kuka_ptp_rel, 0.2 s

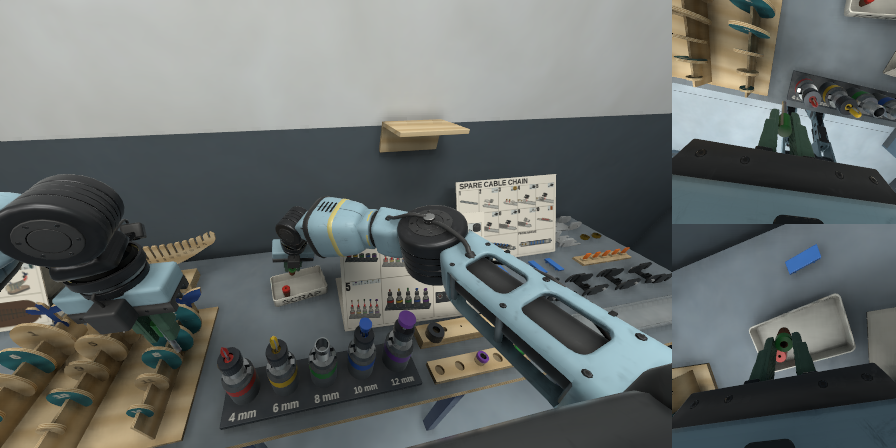R joints 95 -2 -109 50 90 -57 -123, 605 30 96, 29 13 -95, 0 -99 -13, 23. L joints 116 53 -95 129 103 -91 75, 330 211 274, 1 1 -100, -2 -100 -1, 15. Torso joints 514. Base. Head -10 36. Camera 103 -16 605, 80 -15 -58, -18 -98 0

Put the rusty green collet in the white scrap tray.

R: PTP_REL {A1 -2.13, A2 -0.63, A3 -0.25, A4 -1.62, A5 -1.10, A6 1.30, A7 -0.35}
R: GRIP(0.1)
L: GRIP(0.0)
